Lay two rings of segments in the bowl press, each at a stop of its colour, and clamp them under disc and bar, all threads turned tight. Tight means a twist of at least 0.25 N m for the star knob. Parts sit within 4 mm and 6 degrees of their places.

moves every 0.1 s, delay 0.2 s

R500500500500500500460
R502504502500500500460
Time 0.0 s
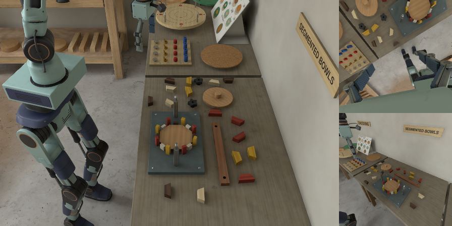C543 R476677542499600500473500404138e399573516

R506510505500500500460
R511520509500500500460
R515532513500500500460
R517541515500499500460
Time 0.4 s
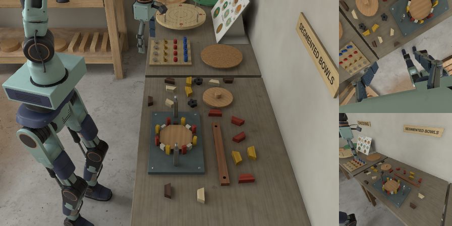C543 R478680543499600500473500404112e401573517

R518545515500499499460
R518546515500499499463
R517547515
R518548515
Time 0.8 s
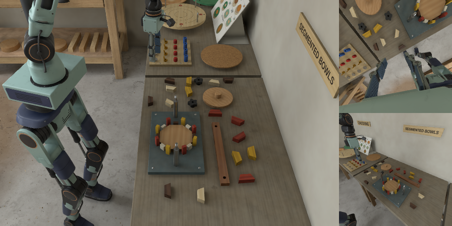C543 R485698549499600499474499403054e415578522

R518547515501499499500
R517547515
R517547514
R517545514
